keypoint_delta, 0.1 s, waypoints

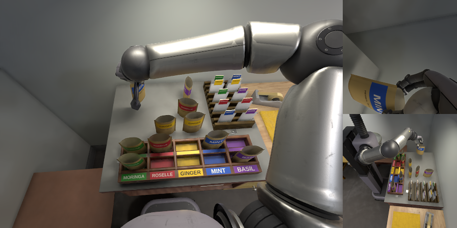R -117 370 375, 24 85 47, -90 1 43, 28, tips 13 17 105, 20 58 105, 6 57 106, -8 35 50. Base. Head -4 57. Camera 589, 0 84 54, 100 0 0

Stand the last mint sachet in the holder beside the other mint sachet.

R519481475522499460565499471t500506499i500497499m500496499r500500500 B500500500 E503499
